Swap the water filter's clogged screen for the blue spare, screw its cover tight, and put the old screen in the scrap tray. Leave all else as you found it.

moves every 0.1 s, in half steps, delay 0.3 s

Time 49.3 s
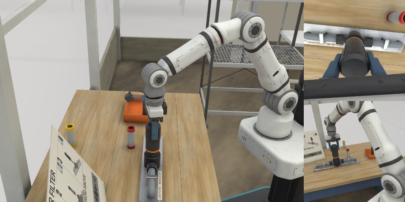C529 R507684516500600500483500599052e586593552

R500508500
hold
hold
hold
hold
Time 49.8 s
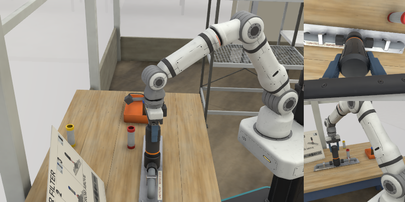C529 R507686516500600500483500599052e586593552

R500500500502550500500
R500502498502600500500
R500502498502624500500
R500502498502624500500
R500502498502624500500
R500502498502624500500
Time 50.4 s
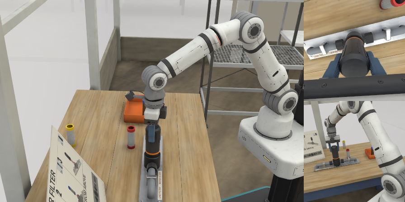C529 R507686516500600499538500593052e586593552

R500502500502624500500
R500502500502624500500
R500502498502624498500
R500502498502624498500
R500502498502624498500
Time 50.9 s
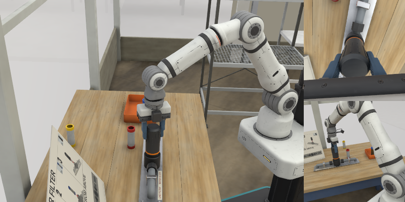C529 R507686516500600499600500507052e586593552

R500502498502624498500
R500502498500624498500
R500502498500624498500
R500502498500624498500
R500502498500624500500
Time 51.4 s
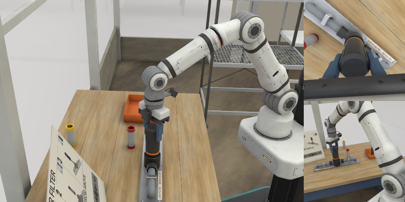C529 R507686516500600500551500414052e586593552

R500502498500624500500
R500502498500624500500
R500502498500624500500
R500502498500624500500
R500502498500624500500
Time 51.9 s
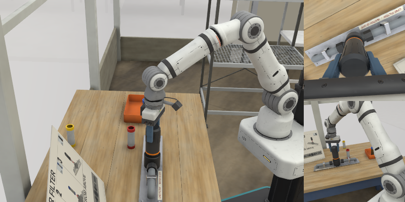C529 R507686516500600500445500416052e586593552

R500502498500624500500
R500502498500624500500
R500502498500626500500
R500502498502626500500
R500502498502616500500
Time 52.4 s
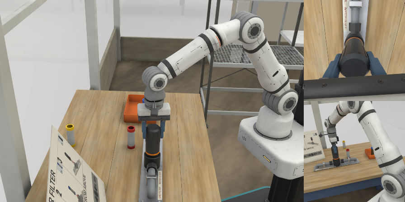C529 R507687516500600500401500512052e586593552

R500502498500574500500
R500502498500530500500
hold
hold
R500500500500500500500
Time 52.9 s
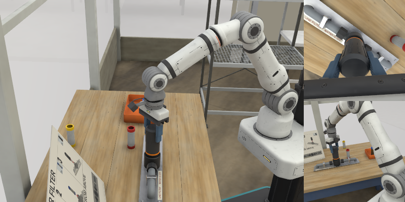C529 R507687516500600500438500578052e586593552

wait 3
R500500500500500500510
R500500500500498500509
hold
R500500498
R500500498500496500500
R500500500500460500500
R500500500500414500500
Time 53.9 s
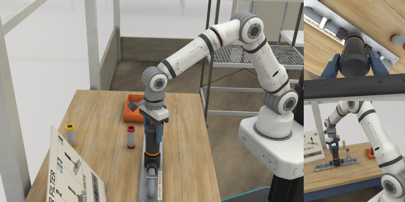C529 R507687516500600500438500578061e586593552

R500500500500384500500
R500500500500376500500
R500500500500376500500
R502498500500376500500
R502498500500376498500
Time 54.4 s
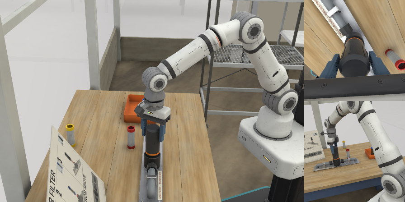C529 R507687516500600500404500527061e585594551

R500500500500376498500
R500500500500376498500
R500500500498376500500
R500498500498376500500
R500500502500376500500
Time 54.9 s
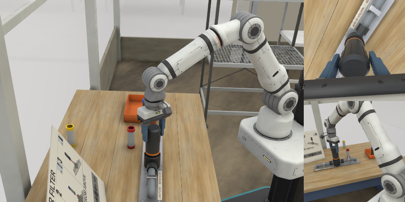C529 R507687516500600500433500426061e585594551

R500500500500376500500
R502500500500376500500
R500498500500376500500
R500498500500376498500
R500500500500376498500
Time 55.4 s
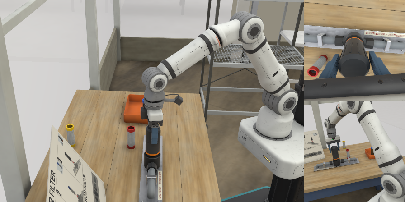C529 R507687516500600500537500407061e586593552

R500500500500376500500
R500500500498376500500
R502498500498376500500
R500500502500378500500
R500500500500378500500
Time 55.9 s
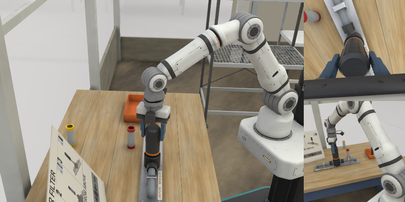C529 R507687516500600500600500492061e585594551

R500500500500376500500
R500500500500376500500
R500498500500376500500
R500498500498378500460
R500500500498416500460
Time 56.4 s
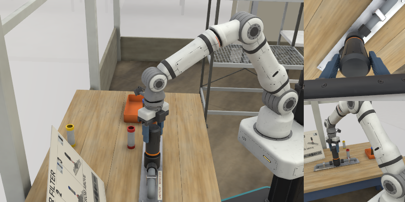C529 R507687516500600500552500585061e585594551

R500500500500464500460
R500500498500492500490
R500500498500502500490
R500500498500540500490
R500502498500588500500
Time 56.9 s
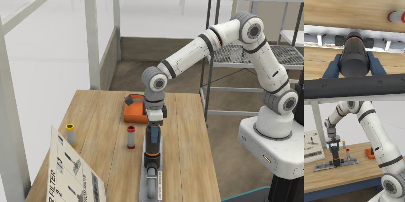C529 R507687516500600500483500599052e585594552

R500502498502618500500
R500502498502626500500
R500502498502626500500
R500502498502626500500
R500502498502628500500
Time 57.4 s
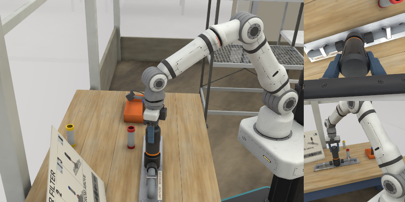C529 R507687516500600500543500590052e585594552

R500502498502628500500
R500502498502626500500
R500502498502626498500
R500502498502626498500
R500502498502626498500
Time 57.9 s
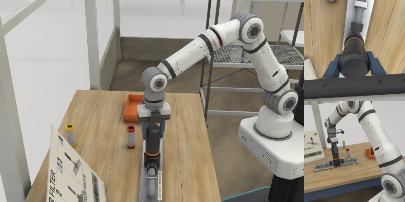C529 R507687516500600499600500501052e585593552

R500502498502626500500
R500502498502628500500
R500502498500628500500
R500502498500626500500
R500502498502626500500
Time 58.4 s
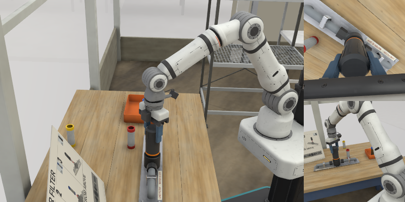C529 R507687516500600500546500411052e585594552

R500502498502626500500
R500502498500626500500
R500502498500626500500
R500502498500628500500
R500502498500626500500
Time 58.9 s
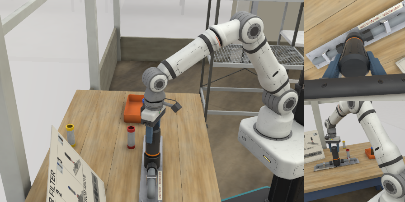C529 R507687516499600499441499420052e585594552

R500502498500626500500
R500502498500626500500
R500502498500626500500
R500502498500624500500
R500502498500586500500
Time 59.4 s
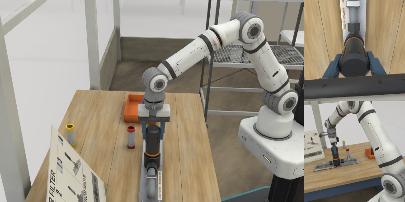C529 R507688516499600500402499518052e585594552

R500502498500538500500
R500502498500510498500
hold
hold
R500500500500500500500
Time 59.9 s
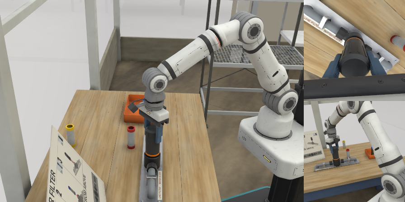C529 R507688516499600500437500578052e585594551

hold
hold
hold
R500500500500500500510
R500500500500500500509
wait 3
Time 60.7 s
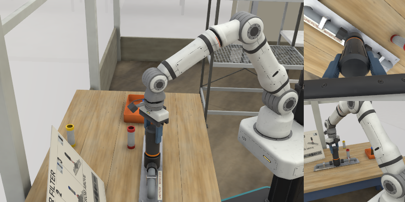C529 R507688516499600500437500578060e585594552

R500500498500470498500
R500500498500422498500
R500500500500388500500
R502498500500378500500
R502498500500376500500
R500500500498376500500
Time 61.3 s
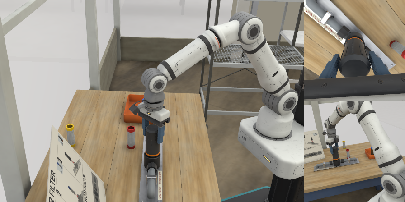C529 R507688516500600500414500552061e585594551

R500500500498376500500
R500500500500376500500
R500500500500376500500
R500500500500376498500
R500500502500376498500
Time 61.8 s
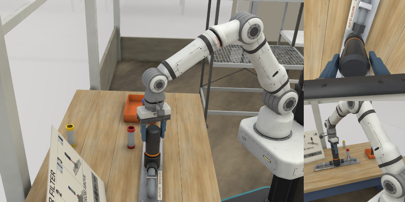C529 R507688516500600500416499446061e585594551

R500500500500376500500
R500500500498376500500
R502498500500376500500
R500498500500376500500
R500498500500376500500
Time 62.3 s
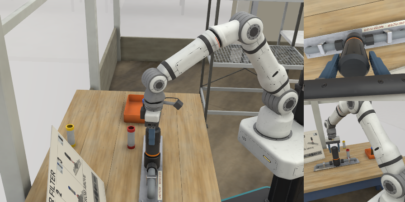C529 R507688516500600500511500401061e585594551

R500500500500376498500
R500500500500376498500
R500500500500376500500
R500500500498376500500
R502500500498376500500
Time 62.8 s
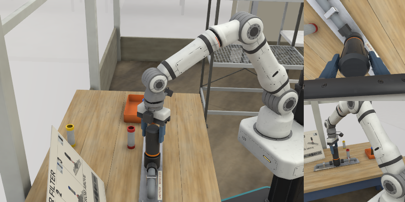C529 R507688516500600500594500466061e585594551

R500500500500378500500
R500498502500378500500
R500498500500376500500
R500500500498376500500
R500500500498376500460
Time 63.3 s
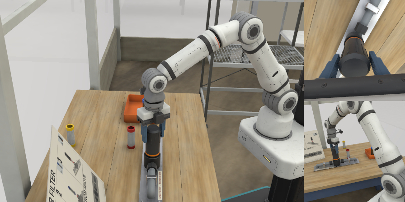C529 R507688516500600500573500569061e585594551

R500500500500406500460
R500500500500454500460
R500500500500488500460
R500500498500500500460
R500500498500502500490
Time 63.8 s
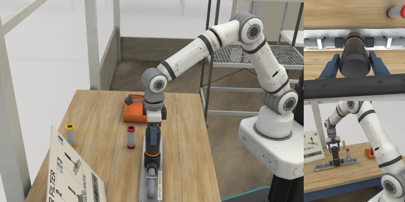C529 R507688516500600500485500599054e585594551

R500500498500502500490
R500500498500532500490
R500500498500580500500
R500502498500614500500
R500502498502624500500
R500502498502626500500
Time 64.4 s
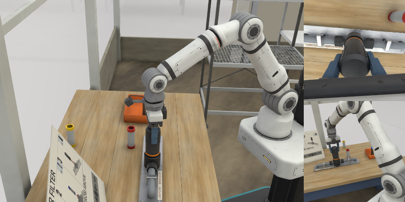C529 R507688516500600500498500600053e585594551

R500502498502626500500
R500502498502626500500
R500502498502626500500
R500502498502626500500
R500502498502626500500
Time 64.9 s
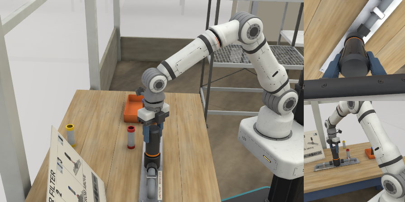C529 R507688516500600499588500548053e585594552

R500502498502626498500
R500502498502626498500
R500502498502628498500
R500502498502628498500
R500502498502626498500
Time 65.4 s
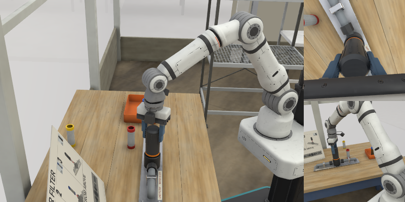C529 R507688516500600499582500443053e585594552

R500502498502626500500
R500502498502626500500
R500502498502626500500
R500502498502626500500
R500502498502626500500
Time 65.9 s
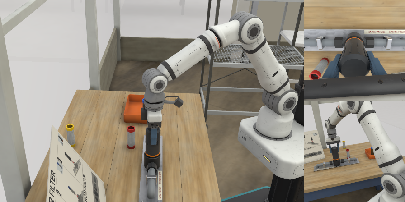C529 R507688516500600499485499401053e585594551

R500502500502626500500
R500502500502626500500
R500502500502628498500
R500502500500626498500
R500502498500624500500
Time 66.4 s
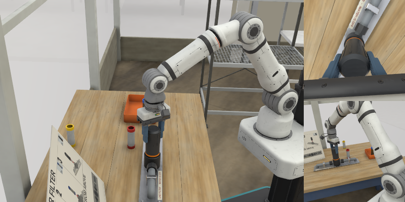C529 R507689516499600500405499469053e585594551

R500502498500624500500
R500502498500594498500
R500502498500546498500
hold
hold
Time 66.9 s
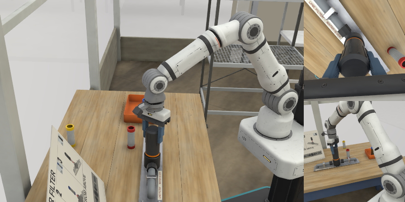C529 R507689516499600500430500571053e585594551

R500500500500500500500
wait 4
R500500500500500500510
R500500498500498500509
hold
hold
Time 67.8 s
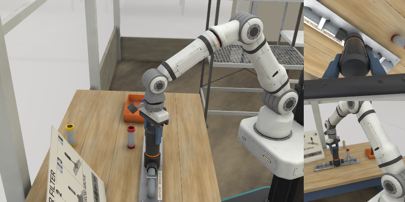C529 R507689516499600500438500579053e585594551

R502500500500480498500
R502500502500438498500
R500500500500404500500
R500498500500392500500
R500498500500390500500
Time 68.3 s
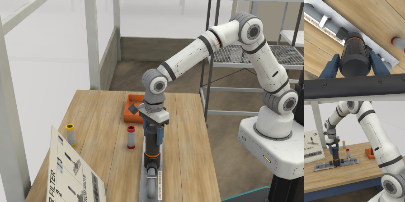C529 R507689516500600500424500565062e585594551

R500500500500390500500
R500500500498390500500
R500500500498388498500
R500500502500388500500
R500500500500390500500
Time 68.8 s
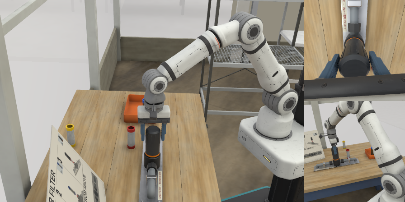C529 R507689516500600500404500473062e585594551

R502498500500410500460
R500498500500450500460
R500500500500484500460
hold
R500500500500502500460
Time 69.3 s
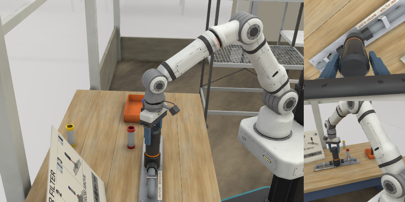C529 R507689516500600500453500412062e585594551

R500500498500502500490
R500500498500520500490
R500500498500558500490
R500500498500590500500
R500500498500602500500
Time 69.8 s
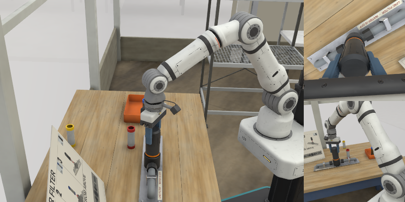C529 R507689516500600500450500414053e585594551

R500500500500604500500
R500500500500606500500
R500500500500606500500
R500500500502604500500
R500500500502596500500
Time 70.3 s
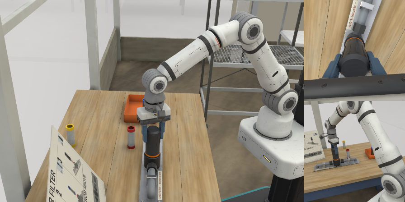C529 R507689516500600500402500482053e585594551

R500500500502578500500
R500500500502554500500
R500500500502528500500
hold
hold
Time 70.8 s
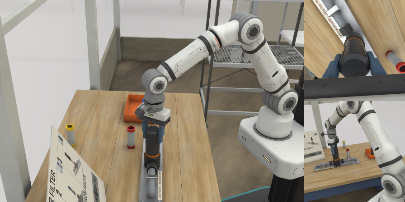C529 R507689516500600500415500553053e585594551

hold
hold
hold
R502502498
hold
hold
R500500500500500500500
hold
hold
hold
R500500500500500500528
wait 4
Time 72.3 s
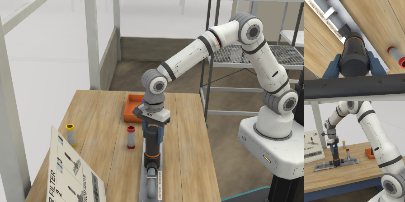C529 R507689516500600500417500556056e585594551

hold
R500490500
R502464498500502500500
R504436499498502502500
R510408502491502507500
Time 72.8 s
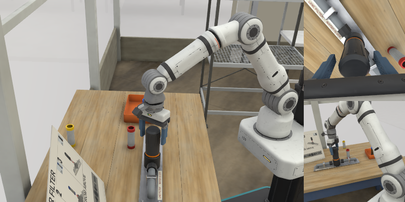C529 R507689516500600500417500556080e585594551

R521406508482502513500
R540430513468500521500
R556462517457500527500
R563476521450500532500
R563478521450500534500
